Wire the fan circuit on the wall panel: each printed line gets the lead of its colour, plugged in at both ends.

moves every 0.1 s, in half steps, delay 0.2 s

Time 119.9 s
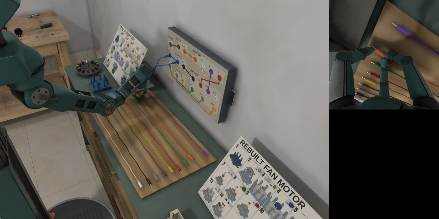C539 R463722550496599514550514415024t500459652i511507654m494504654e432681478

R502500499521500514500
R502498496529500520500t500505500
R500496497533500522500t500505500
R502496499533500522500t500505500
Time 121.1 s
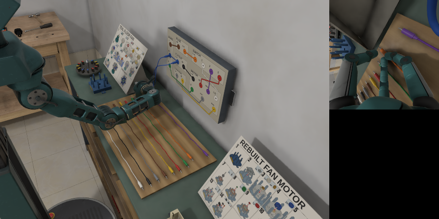C539 R462720550467571562536571439011t500475652i509505653m495503653e435689463

Rt500505500
Rt500505500
R498500501t500505500
Rt500505500
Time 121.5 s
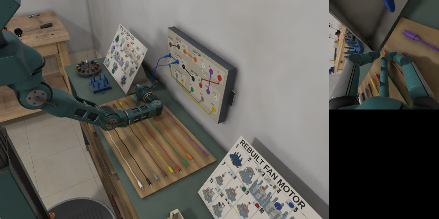C539 R463720550460555574528583453007t500481652i509505653m495503653e438688462

Rt500505500
Rt500505500
Rt500505500
R499494498t500505500
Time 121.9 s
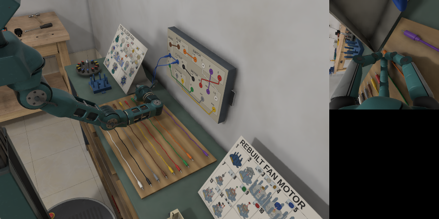C539 R462720550460555573528583453003t500487652i509505653m495503653e438688462

R496486498t500506499
R493478495t500504498i494497497m506497497
R491470495t500504497i493496497m507496496
R491474495
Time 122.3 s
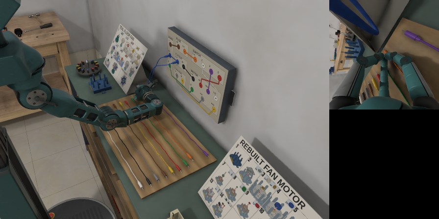C539 R462719550461555573528583452001t500491653i509505653m494504654e437689462

Rt500504498
hold
hold
hold
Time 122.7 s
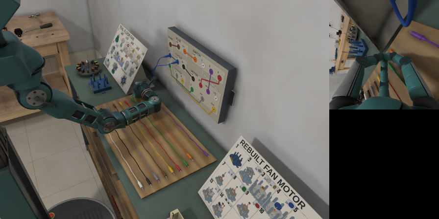C539 R461714549461556573529583452000t500491653i507504653m494503653e435691461

hold
Ri495497497m506497497
hold
R500494500t500501499i498499498m503498498
